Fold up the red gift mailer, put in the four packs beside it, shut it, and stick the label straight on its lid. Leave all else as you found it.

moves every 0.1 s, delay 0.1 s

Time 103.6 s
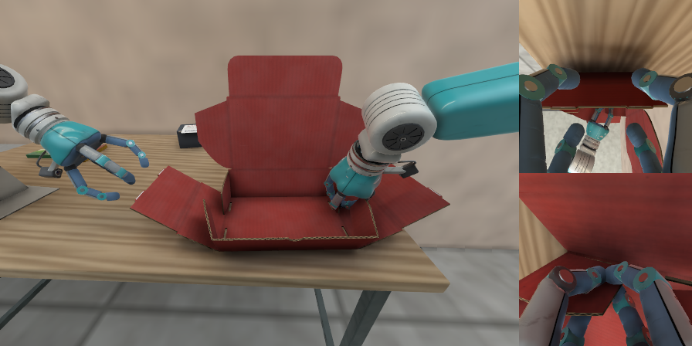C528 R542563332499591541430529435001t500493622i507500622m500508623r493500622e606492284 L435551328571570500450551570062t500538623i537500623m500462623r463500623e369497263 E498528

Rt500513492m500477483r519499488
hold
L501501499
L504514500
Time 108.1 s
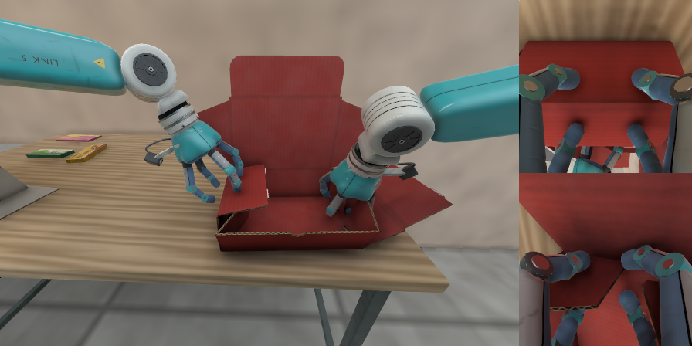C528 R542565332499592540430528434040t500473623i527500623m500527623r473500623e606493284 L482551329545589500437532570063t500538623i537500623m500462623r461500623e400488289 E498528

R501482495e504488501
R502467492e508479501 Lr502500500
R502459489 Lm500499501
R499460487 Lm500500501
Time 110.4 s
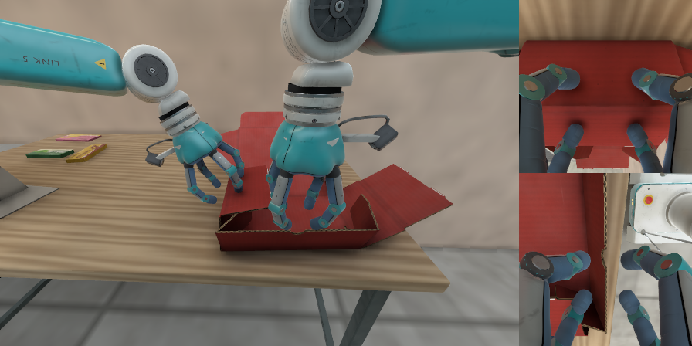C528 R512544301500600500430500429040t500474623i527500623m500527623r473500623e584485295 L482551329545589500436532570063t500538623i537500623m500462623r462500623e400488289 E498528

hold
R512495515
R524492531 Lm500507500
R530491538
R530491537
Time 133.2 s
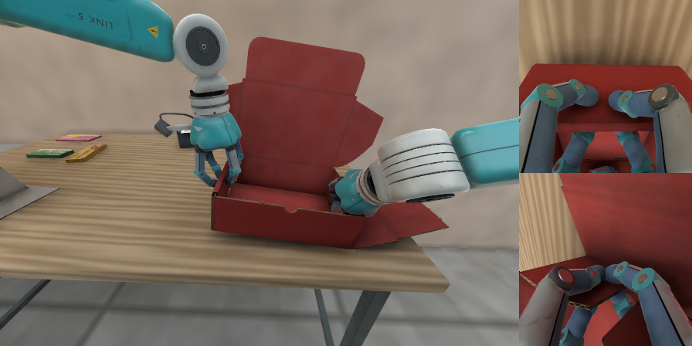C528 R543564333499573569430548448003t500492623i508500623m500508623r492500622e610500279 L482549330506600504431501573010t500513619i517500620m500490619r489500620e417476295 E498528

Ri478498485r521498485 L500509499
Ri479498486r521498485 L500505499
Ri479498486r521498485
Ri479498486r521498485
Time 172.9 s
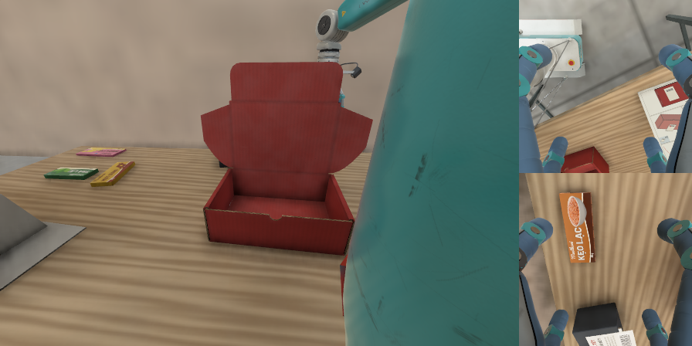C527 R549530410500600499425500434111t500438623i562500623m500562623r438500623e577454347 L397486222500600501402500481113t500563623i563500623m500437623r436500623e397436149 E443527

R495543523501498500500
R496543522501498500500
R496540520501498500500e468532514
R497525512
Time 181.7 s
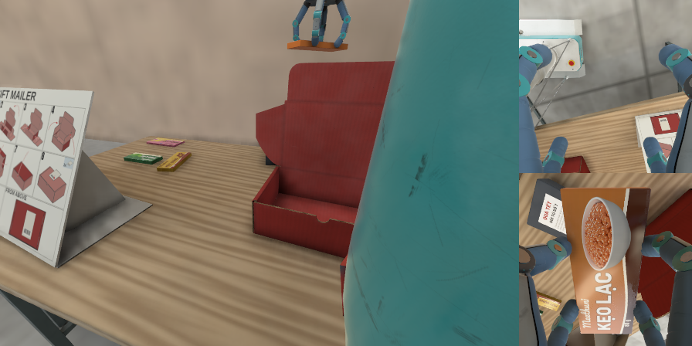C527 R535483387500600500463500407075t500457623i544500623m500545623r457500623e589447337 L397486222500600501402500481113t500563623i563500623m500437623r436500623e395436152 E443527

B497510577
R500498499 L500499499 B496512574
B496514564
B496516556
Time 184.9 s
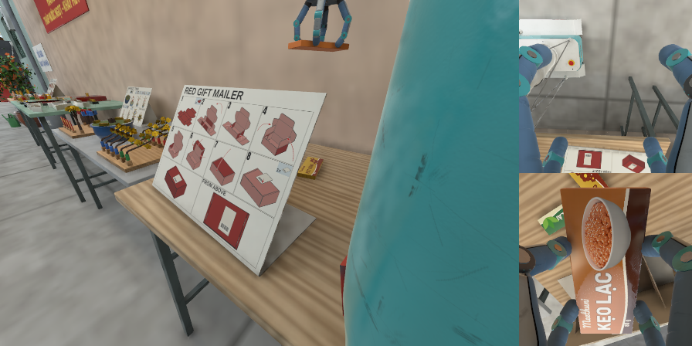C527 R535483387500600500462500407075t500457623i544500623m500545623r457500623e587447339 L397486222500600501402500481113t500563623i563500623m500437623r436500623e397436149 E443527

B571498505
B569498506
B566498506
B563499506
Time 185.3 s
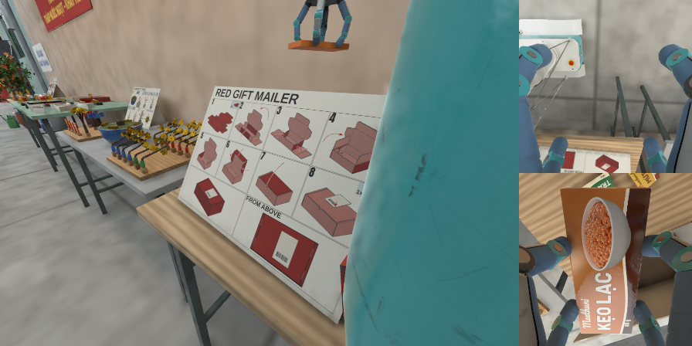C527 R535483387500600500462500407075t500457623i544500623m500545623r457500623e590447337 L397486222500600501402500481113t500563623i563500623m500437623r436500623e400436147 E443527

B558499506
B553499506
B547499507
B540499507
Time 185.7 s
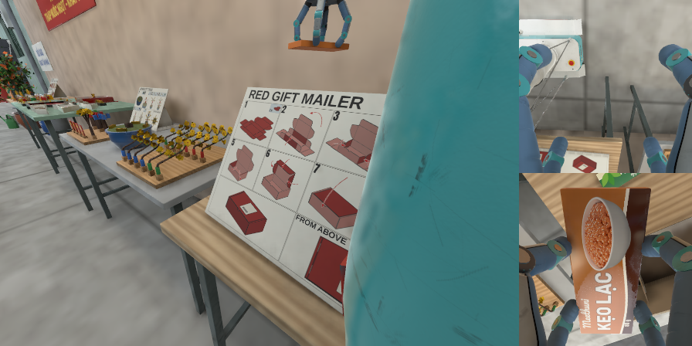C527 R536483387500600500462500407075t500457623i544500623m500545623r457500623e587447339 L397486222500600501402500481113t500563623i563500623m500437623r436500623e398436149 E443527

B533500508
Rm499467491r533501491 B525500508
B517500509
B509500508
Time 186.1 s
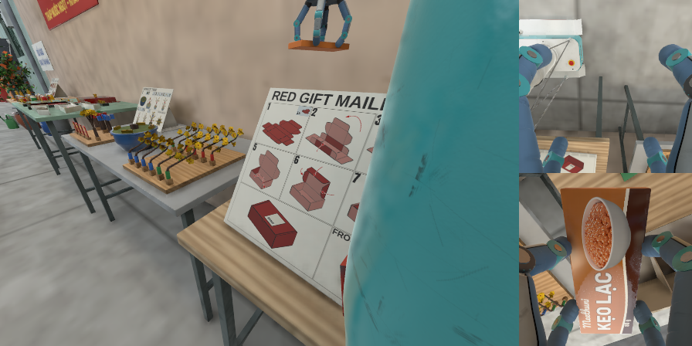C527 R536483387500600500462500407075t500457623i544500623m500545623r457500623e587447339 L397486222500600501402500481113t500563623i563500623m500437623r436500623e398436148 E443527

hold
hold
hold
hold
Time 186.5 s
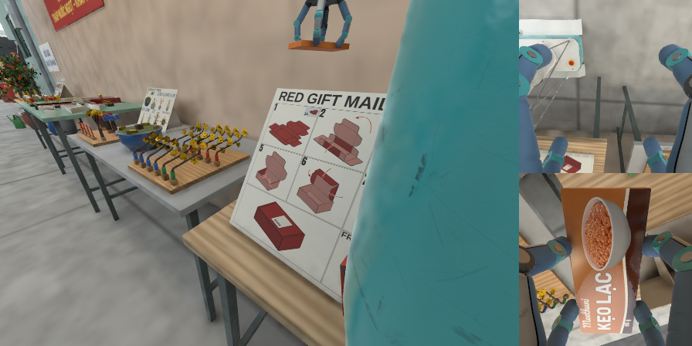C527 R536483387500600500462500407075t500457623i544500623m500545623r457500623e587447339 L397486222500600501402500481113t500563623i563500623m500437623r436500623e397436149 E443527

hold
hold
hold
B500500499
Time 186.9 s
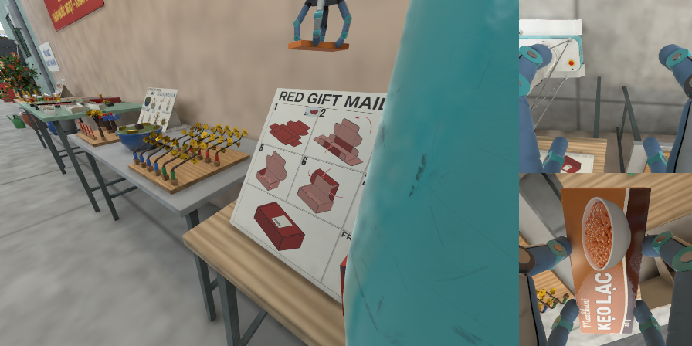C527 R535483387500600500462500407075t500457623i544500623m500545623r457500623e587447339 L397486222500600501402500481113t500563623i563500623m500437623r436500623e397436149 E443527

B501500495
B502500487
B503500475
R503498499 B505499465
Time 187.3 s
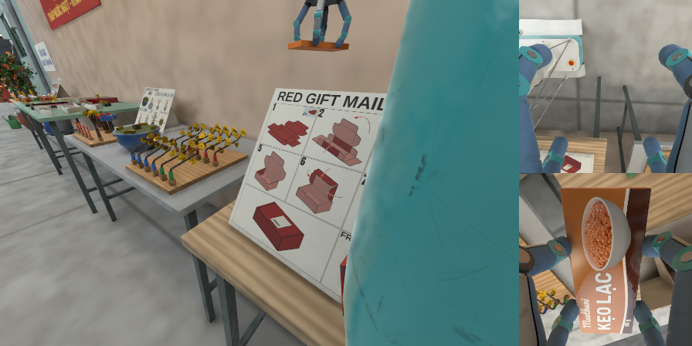C527 R535483387500600500462500407075t500457623i544500623m500545623r457500623e587447339 L397486222500600501402500481113t500563623i563500623m500437623r436500623e397436149 E443527

B506498459
Ri467501490m499466490 L499499502 B507497453
R500499500i467501490m499466490 B508496446
Ri467501490m499466490 L501499500 B510495442
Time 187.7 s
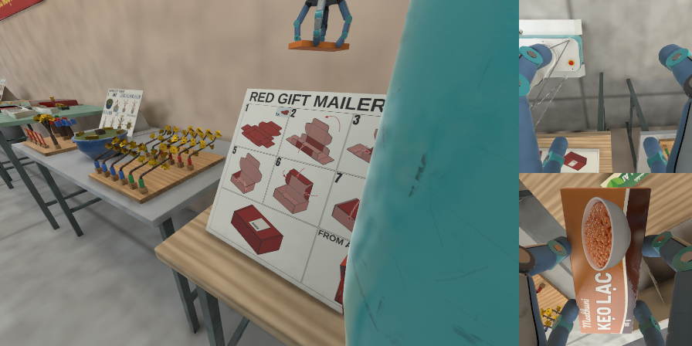C527 R536483387500600500462500407075t500457623i544500623m500545623r457500623e587447339 L397486222500600501402500481113t500563623i563500623m500437623r436500623e397436149 E443527

R501499500i467501490m499467490 L501499500 B511493440
Ri467501490m499467490 B511491437
Ri467501491m499467491r533501491 B512489435
B513487433
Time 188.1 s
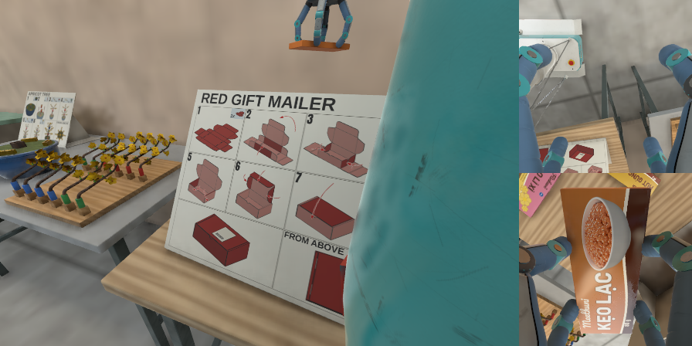C527 R536483387500600500462500407075t500457623i544500623m500545623r457500623e587447339 L397486222500600501402500481113t500563623i563500623m500437623r436500623e397436149 E443527

B513485433
Ri467501490m499467490r533501490 B513483434
Ri467501490m499467490r533501490 B515480436
Ri467501490m499467490r533501490 B516478439
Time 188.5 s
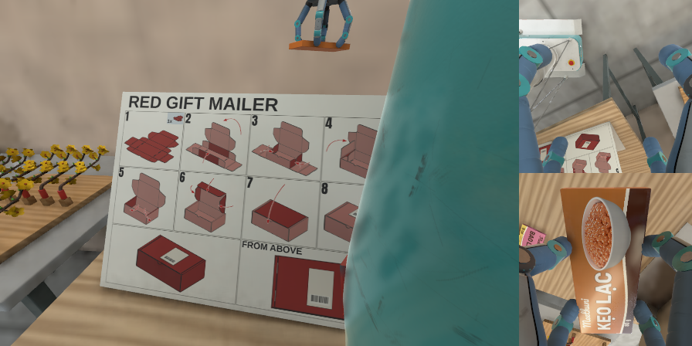C527 R536483387500600500462500407075t500457623i544500623m500545623r457500623e584447341 L397486222500600501402500481113t500563623i563500623m500437623r436500623e400436146 E443527

Ri467501490m499467490r533501490 B516476440
Ri467501490m499467490r533501490 B516475441
Ri467501490m499467490r533501490 B516473447
Ri467501490m499467490r533501490 B514471452
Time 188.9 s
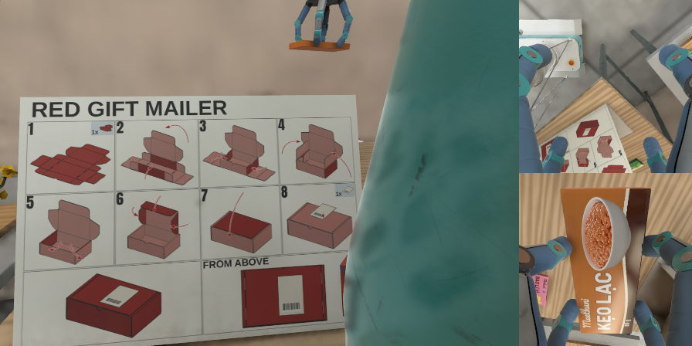C527 R536483387500600500462500407075t500457623i544500623m500545623r457500623e587447339 L397486222500600501402500481113t500563623i563500623m500437623r436500623e397436149 E443527

R500499501i467501490m499467490r533501490 B512469456
Ri467501490m499467490r533501490 B511467463
Ri467501490m499467490r533501490 B510466472
R499499500i467501490m499467490r533501490 B508465479
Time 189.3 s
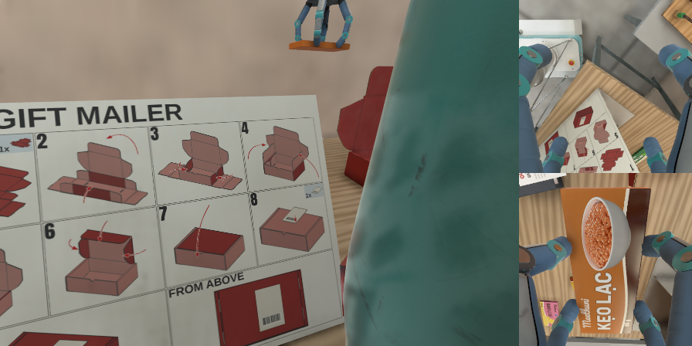C527 R536483387500600500462500407075t500457623i544500623m500545623r457500623e587447339 L397486222500600501402500481113t500563623i563500623m500437623r436500623e397436149 E443527

Ri467501490m499467490r533501490 B506464486
Ri467501490m499467490r533501490 B505462495
R500498499i467501490m499467490r533501490 B503461504
Ri467501490m499467490r533501490 L501499499
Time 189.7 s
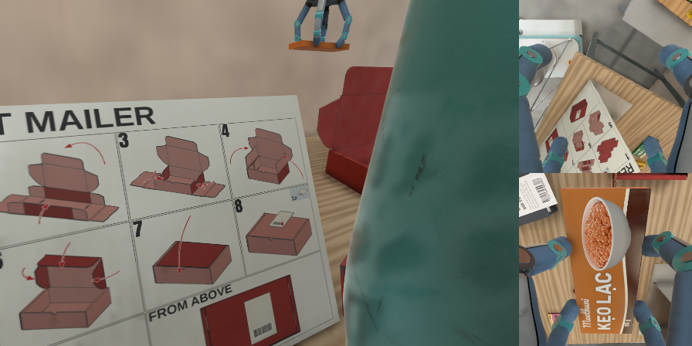C527 R536483387500600500462500407075t500457623i544500623m500545623r457500623e587447339 L397486222500600501402500481113t500563623i563500623m500437623r436500623e397436149 E443527

R500498499i467501490m499467490r533501490
Ri467501490m499467490r533501490
Ri467501490m499467490r533501490
Ri467501490m499467490r533501490
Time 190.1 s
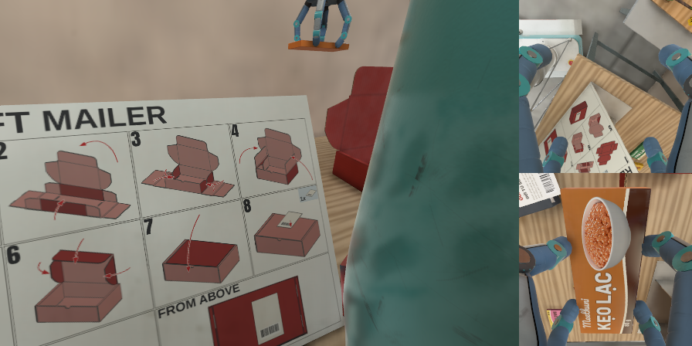C527 R536483387500600500462500407075t500457623i544500623m500545623r457500623e587447339 L397486222500600501402500481113t500563623i563500623m500437623r436500623e397436149 E443527

Ri467501490m499467490r533501490
Ri467501490m499467490r533501490
Ri467501490m499467490r533501490
Ri467501490m499467490r533501490
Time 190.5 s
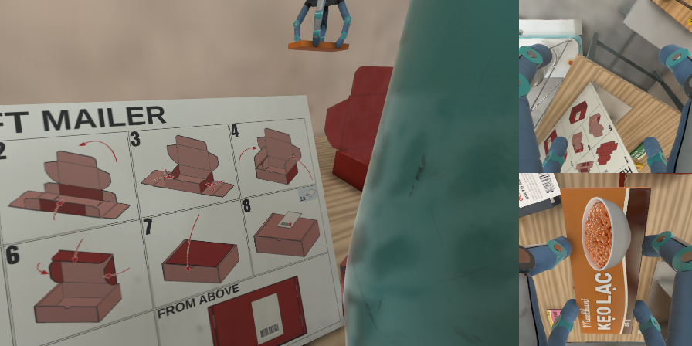C527 R536483387500600500462500407075t500457623i544500623m500545623r457500623e587447339 L397486222500600501402500481113t500563623i563500623m500437623r436500623e397436149 E443527

R501498499i467501490m499467490r533501490
R502499498i467501491m499467491r533501491 B500500500
R511509488i467501491m499467491r533501491
R521523476i467501490m499467490r533501490
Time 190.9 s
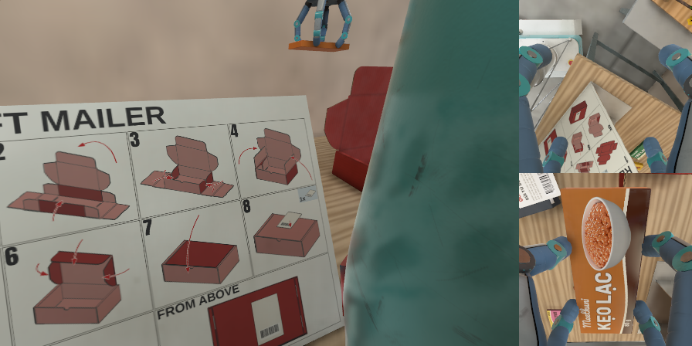C527 R537485386500600500462500407075t500457623i544500623m500545623r457500623e590447337 L397486222500600501402500481113t500563623i563500623m500437623r436500623e398436149 E443527

R530529468i467501490m499467490r533501490
R533529466i467501490m499467490r533501490
R531531470i467501490m499467490r533501490e531506466
R531533476i467501490m499467490r533501490e527507467
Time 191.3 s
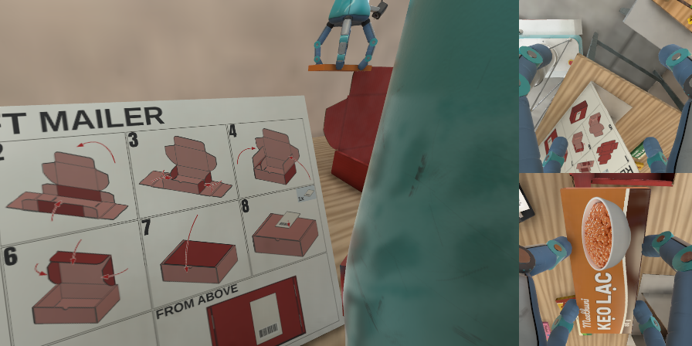C527 R550498372500600500462500407075t500457623i544500623m500545623r457500623e603449323 L397486222500600501402500481113t500563623i563500623m500437623r436500623e397436149 E443527

R535534487i467501490m499467490r533501490e520506472
R539535499i467501490m499467490r533501490e514504478
R539535508i467501490m499467490r533501490e509504486
R538535513i467501490m499467490r533501490e505504493
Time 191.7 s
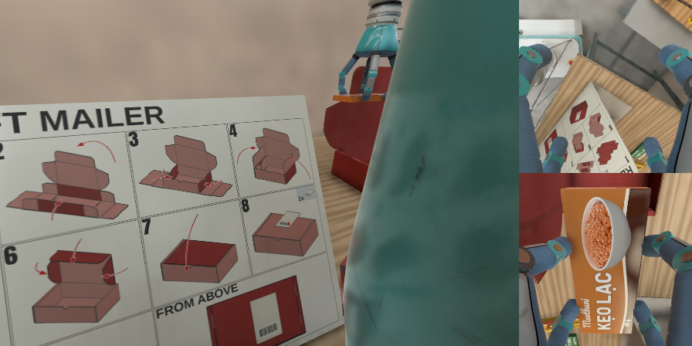C527 R568516371500600499462499407075t500457623i544500623m500545623r457500623e610451313 L397486222500600501402500481113t500563623i563500623m500437623r436500623e397436149 E443527

R538534514i467501490m499467490r533501490e503504496
R539534513i467501490m499467490r533501490e500501500
R539534513i467501490m498467490r533501490e496493504
R538535514i467501490m498467490r533501490e490487512
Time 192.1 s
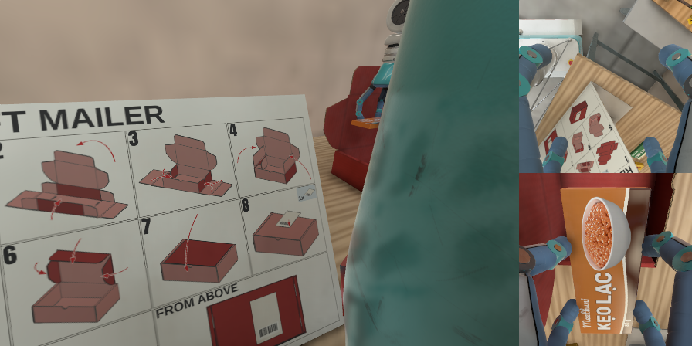C527 R582529376500600499463499407075t500457623i544500623m500545623r457500623e610451314 L397486222500600501402500481113t500563623i563500623m500437623r436500623e397436149 E443527

R538535514501501499500i467501490m498467490r533501490e487490517
R537533513i467501490m498467490r533501490e486496520
R526521509501500500500i467501490m498467490r533501490e490499515
R511507504i467501490m498467490r533501490
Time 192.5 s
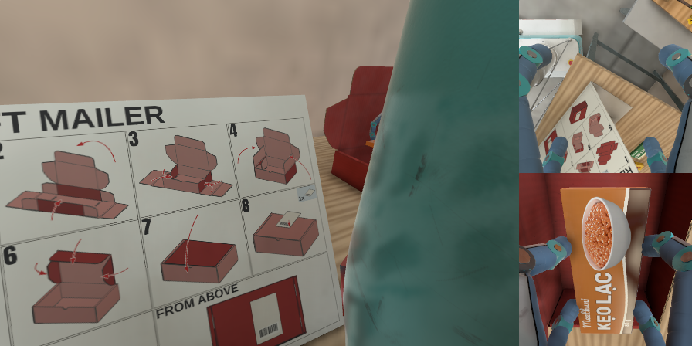C527 R597543380500600499462499408075t500457623i544500623m500545623r457500623e604449321 L397486222500600501402500481113t500563623i563500623m500437623r436500623e397436149 E443527

Ri467501490m498467490r533501490
Ri467501490m498467490r533501490
Ri467501490m498467490r533501490
Ri467501490m498467490r533501490
R499506498500501500500i467501490m498467490r533501490
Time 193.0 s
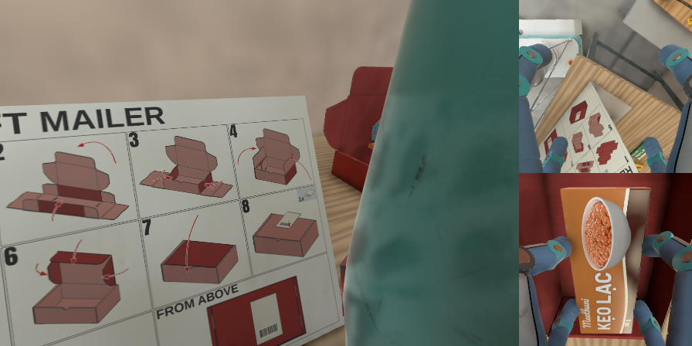C527 R597544381500600500462500407075t500457623i544500623m500545623r457500623e604449321 L397486222500600501402500481113t500563623i563500623m500437623r436500623e397436149 E443527

R498523496500502500500i467501490m498467490r533501490e489500514
R497539496500503500500i467501490m498467490r533501490e478500527
R499547497i467501490m498467490r533501490e471507536
R500544499i467501490m498467490r533501490e469512536
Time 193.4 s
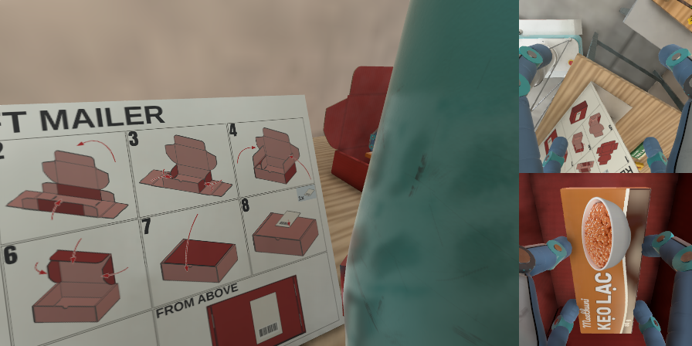C527 R596556379500600500459499409075t500457623i544500623m500545623r457500623e596450332 L397486222500600501402500481113t500563623i563500623m500437623r436500623e397436149 E443527

R501533500i467501490m498467490r533501490
R501520500i467501490m498467490r533501490
R501509500i467501490m498467490r533501490
Ri467501491m498467491r533501491
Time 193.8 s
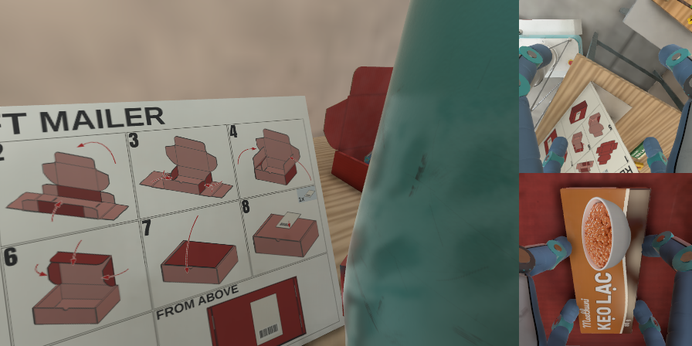C527 R597569379500600500459500409075t500457623i544500623m500545623r457500623e588454341 L397487222500600501402500481113t500563623i563500623m500437623r436500623e397436149 E443527

Ri467501490m498467491r533501490
Ri467501490m498467491r533501490
Rt500514497i479501496m499479496r521501496
Rt500502500i496500500m500496500r504500500
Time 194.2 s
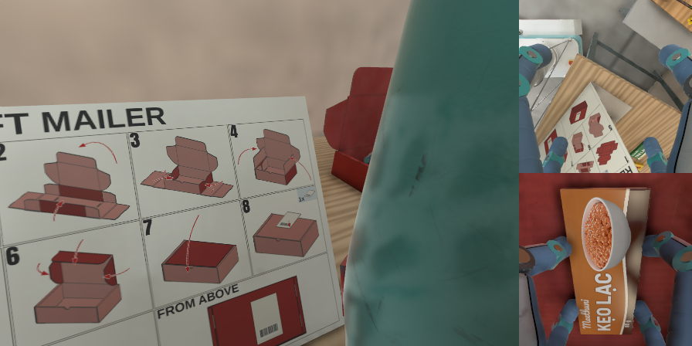C527 R597569379500600500459500409075t500457623i544500623m500545623r457500623e588454341 L397487222500600501402500481113t500563623i563500623m500437623r436500623e397436149 E443527

R500500500t500499500i501500500m500501500r499500500
Rt500498500i502500500m500502500r498500500
R500491499t500497500i503500500m500503500r497500500
R500470499t500494500i505500500m500505500r494500500e516482481
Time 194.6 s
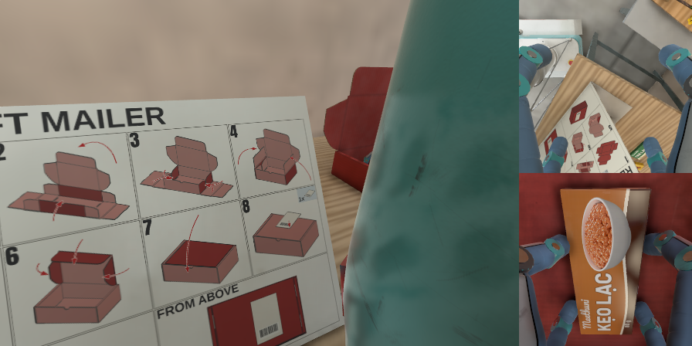C527 R597569379500600500459500409080t500454623i547500623m500548623r454500623e590454339 L397487222500600501402500481113t500563623i563500623m500437623r436500623e397436149 E443527

R501451499t500485500i515500500m500515500r484500500e518471473
R501440499t500484500i516500500m500515500r483500500
R493445497t500489500i511500500m500510500r488500500
R479460491t500496500r496500499
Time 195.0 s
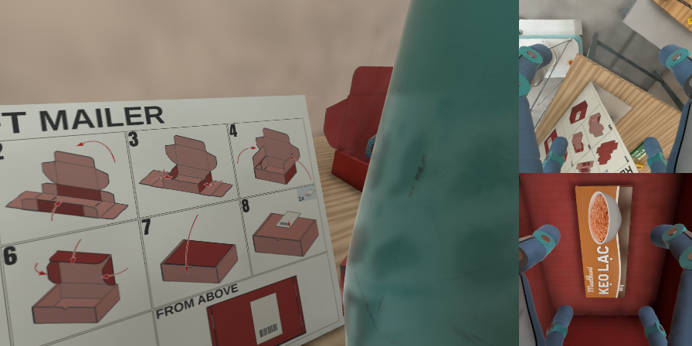C527 R596549379500600500459500409109t500439623i561500623m500561623r439500624e596441327 L397486222500600501402500481113t500563623i563500623m500437623r436500623e397436149 E443527

R466474486
R456489482
R452499480500499500500e496495500
R451503480e495498504
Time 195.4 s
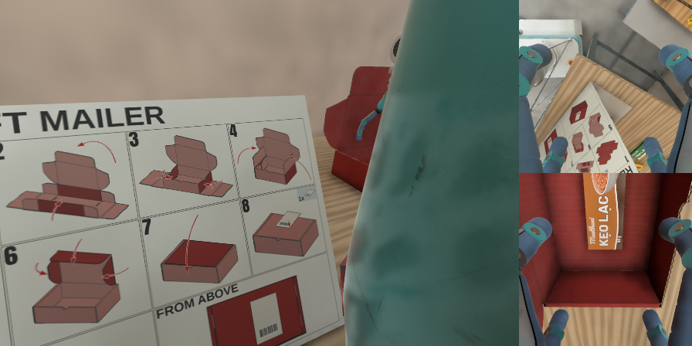C527 R581540373500600500459500409112t500437623i563500623m500562623r438500623e596435323 L397486222500600501402500481113t500563623i563500623m500437623r436500623e397436149 E443527

R450503480e494500507
R451502479e493503510
R451502479
R451503479499499501500
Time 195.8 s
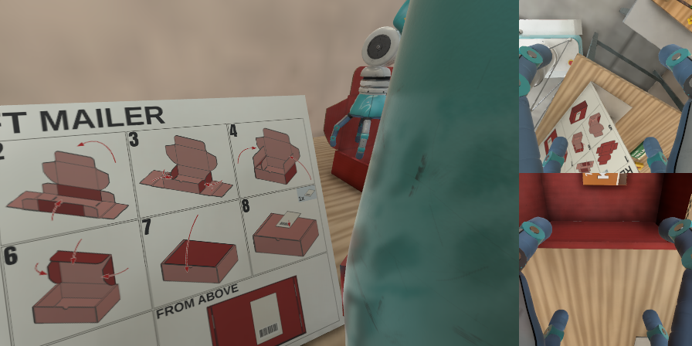C527 R559542364500600500460501408112t500437623i563500623m500562623r438500623e593436327 L397486222500600501402500481113t500563623i563500623m500437623r436500623e397436149 E443527

R451503479
R451502479
R451502479500500500500
R451502479
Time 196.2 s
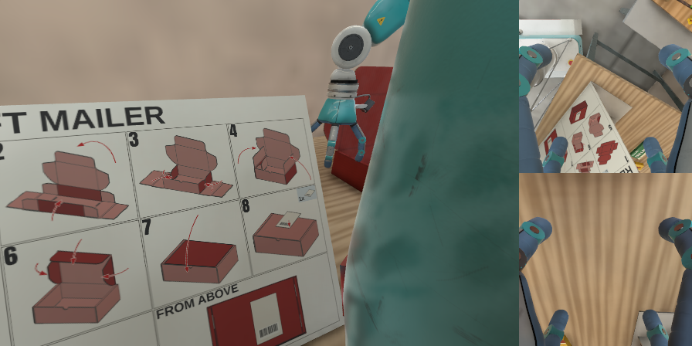C527 R538543356500600500461500408112t500437623i563500623m500562623r438500623e588443336 L397486222500600501402500481113t500563623i563500623m500437623r436500623e397436149 E443527

R451502480
R451503480500499500500
R450503482
R449502486
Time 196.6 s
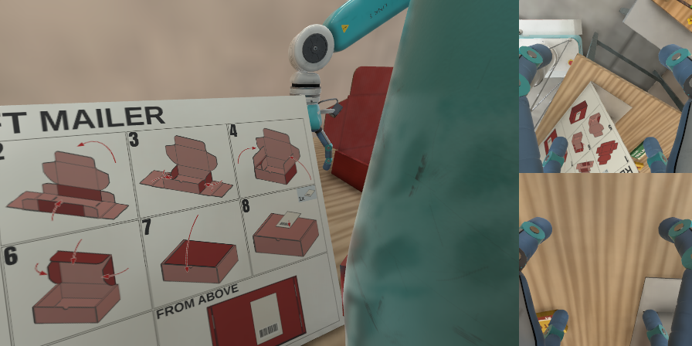C527 R516545347500600500462500407112t500437623i563500623m500562623r438500623e577457348 L397486222500600501402500481113t500563623i563500623m500437623r436500623e397436149 E443527

R448502492e459531522
R447503498
R447503501500499500500
R448503502
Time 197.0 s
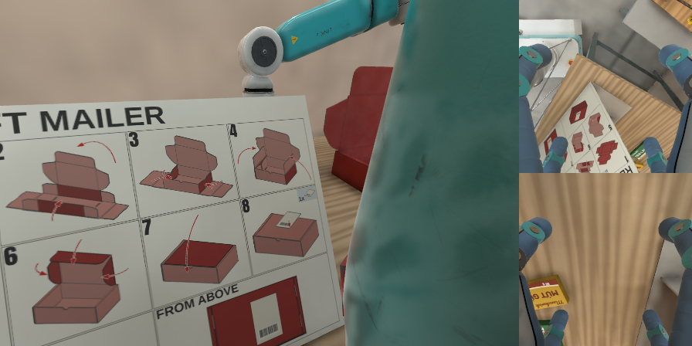C527 R493546345500600500462500407112t500437623i563500623m500562623r438500623e558470356 L397486222500600501402500481113t500563623i563500623m500437623r436500623e397436149 E443527

R448502503500499501500
R447502503
R447502503
R448503503
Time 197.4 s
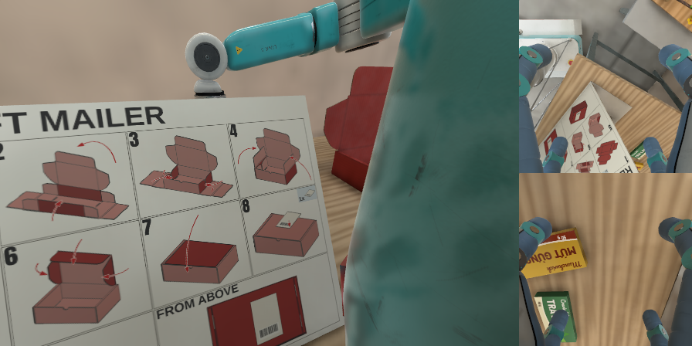C527 R470548347500600500464500407112t500437623i563500623m500562623r438500623e538479357 L397486222500600501402500481113t500563623i563500623m500437623r436500623e397436149 E443527

R448503503500499500500e451509491
R447502502
R447502502
R448503503
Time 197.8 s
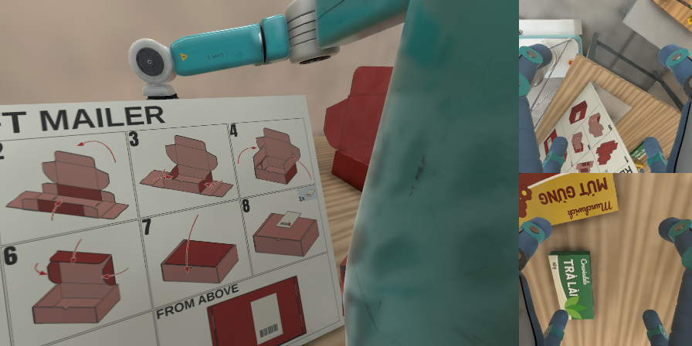C527 R447550348501600499464500407112t500437623i563500623m500562623r438500623e515483352 L397486222500600501402500481113t500563623i563500623m500437623r436500623e397436149 E443527

R457502503501499501500
R477500501
hold
hold
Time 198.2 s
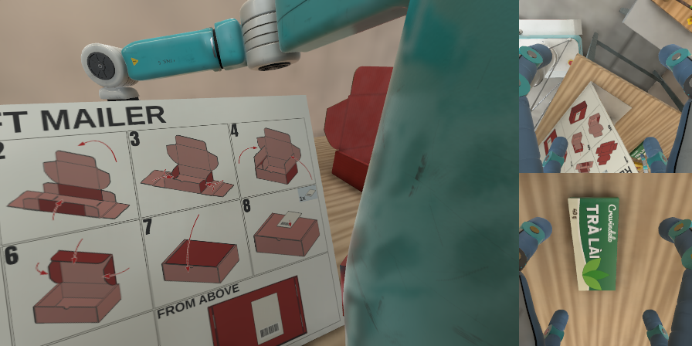C527 R433551350501600500465500406112t500437623i563500623m500562623r438500623e504485346 L397486222500600501402500481113t500563623i563500623m500437623r436500623e397436149 E443527

hold
hold
hold
hold
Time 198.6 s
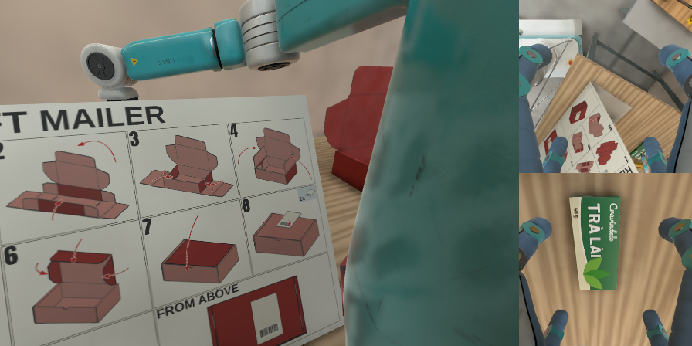C527 R433551350500600500465500406112t500437623i563500623m500562623r438500623e504485347 L397486222500600501402500481113t500563623i563500623m500437623r436500623e397436149 E443527

hold
hold
R497516503
R494532506
